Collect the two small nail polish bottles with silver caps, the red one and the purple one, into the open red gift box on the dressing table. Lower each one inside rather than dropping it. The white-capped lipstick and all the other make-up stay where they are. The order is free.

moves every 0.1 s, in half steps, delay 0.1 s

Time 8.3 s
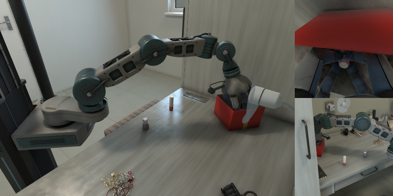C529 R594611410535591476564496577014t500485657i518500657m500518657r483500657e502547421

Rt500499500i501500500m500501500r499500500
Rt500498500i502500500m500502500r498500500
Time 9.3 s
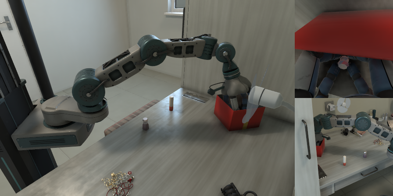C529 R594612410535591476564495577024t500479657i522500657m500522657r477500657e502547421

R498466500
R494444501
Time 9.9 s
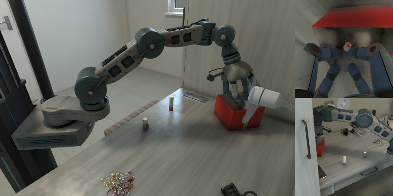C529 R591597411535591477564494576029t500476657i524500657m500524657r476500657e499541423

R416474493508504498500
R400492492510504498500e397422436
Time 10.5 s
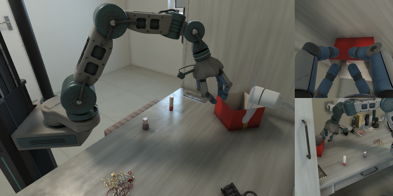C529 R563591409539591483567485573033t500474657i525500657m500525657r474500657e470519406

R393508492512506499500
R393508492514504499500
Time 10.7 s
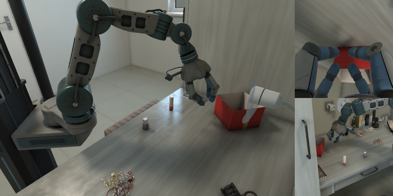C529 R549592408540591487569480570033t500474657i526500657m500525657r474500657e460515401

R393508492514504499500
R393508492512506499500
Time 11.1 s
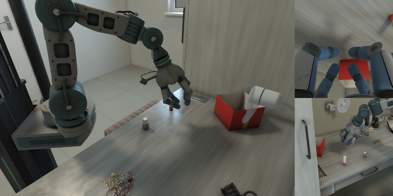C529 R526594406542591493571472565033t500474657i526500657m500525657r474500657e438510390

R394508494513504501500
R396510493510504500500
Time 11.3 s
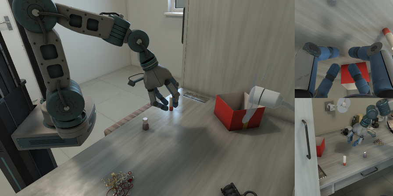C529 R515595405542591497571469563033t500474657i526500657m500525657r474500657e428509385

R395510491510504500500e413508442
R402508492508504500500e420504447
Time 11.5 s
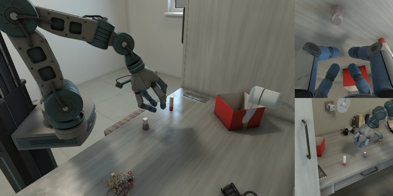C529 R504596405543590499572466561033t500474657i526500657m500525657r474500657e417510379

R410506494506504501500e427502459
R432506497505502503500e443502476
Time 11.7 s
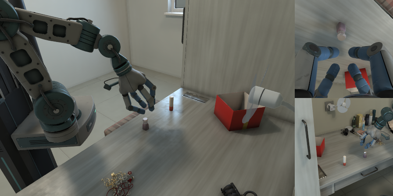C529 R493596403544590501573464558033t500474657i526500657m500525657r474500657e408511373

R456504498e460500489
R479502499e479498497
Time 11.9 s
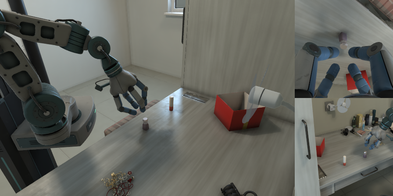C529 R486597403544590502573463557033t500474657i526500657m500525657r474500657e401511370

hold
R500500502
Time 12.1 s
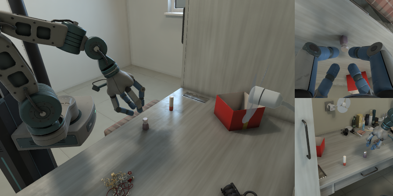C529 R485597403543590502573463557033t500474657i526500657m500525657r474500657e399511369

hold
R500502500
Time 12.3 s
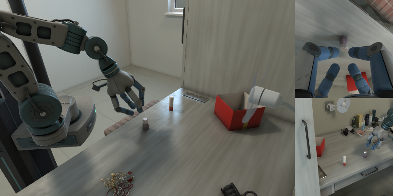C529 R485597403543590502573464557033t500474657i526500657m500525657r474500657e399511369

R504510501
R511522502
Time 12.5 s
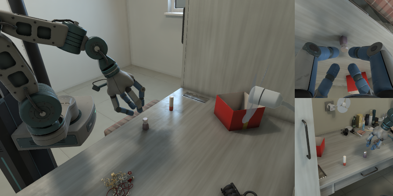C529 R485597403543590502573464557033t500474657i526500657m500525657r474500657e399511369

R519538502e526490531
R525548502e534490541
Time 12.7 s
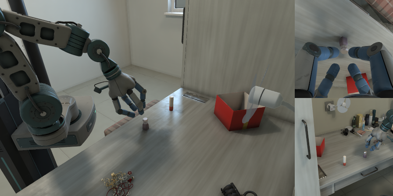C529 R486601403543590502573464558033t500474657i526500657m500525657r474500657e401511371

R523548501e539494534
R521544501501500498500e537498526
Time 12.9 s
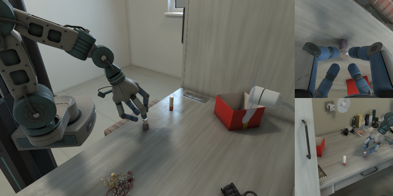C529 R489606404543590502574464557033t500474657i526500657m500525657r474500657e405510375

R516532500e527500518
R511520502t500504500i496500500m500496500r504500500e517502512
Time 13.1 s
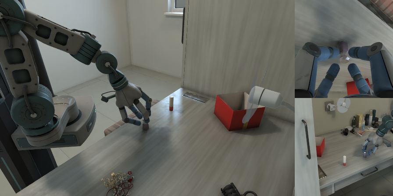C529 R491611404543590502574464557033t500474657i526500657m500525657r474500657e409509378

R506510501
R502506500t500504500m500496500r504500500
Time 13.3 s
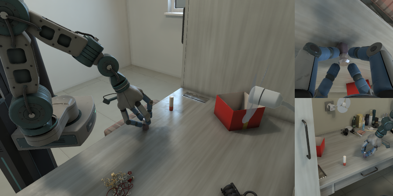C529 R492612404543590502573463557029t500476657i524500657m500524657r476500657e411509380

Rt500504500i496500500m500496500r504500500
Rt500504500m500496500r504500500
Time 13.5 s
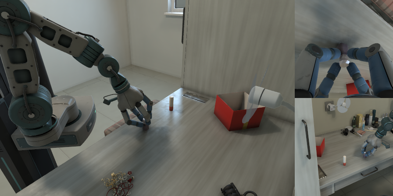C529 R492613404543590502573463557024t500478657i522500657m500522657r478500657e412510380

Rt500504500i496500500m500496500r504500500
Rt500505500i496500500m500496500r504500500
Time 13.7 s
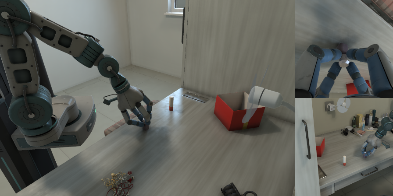C529 R492613404543590502573463557021t500480657i520500657m500520657r480500657e412510380

R500496500t500499500i496500500m500501500r502500500
R500484500t500499500i499500501r499500500
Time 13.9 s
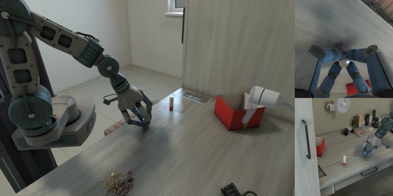C529 R492613404543590502573463557019t500482658i519500657m500519658r481500658e412510380

R502466500t500504498i497500498m500494497r505500497
R506438501t500508497i492500495m500489495r510500495
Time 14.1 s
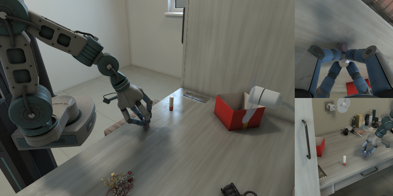C529 R492611404544590503573463557021t500481658i518500658m500520658r481500658e411509380

R517416504500498502500t500508497i490500495m500488495r511500495
R538412506500494502500t500508497i490500495m500488495r511500495
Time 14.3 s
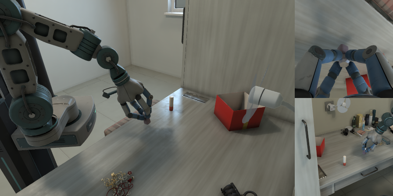C529 R493603404544590503573463557016t500483657i517500657m500518657r482500657e408509378

R562418510500490502500t500508496i489500495r512500495
R583436514499488502500
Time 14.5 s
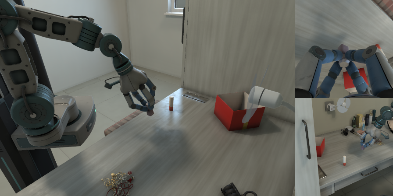C529 R498593405543590504572463559015t500483657i517500657m500517657r483500657e407509377

R598458516499488502500i490500495
R606480516500486502500
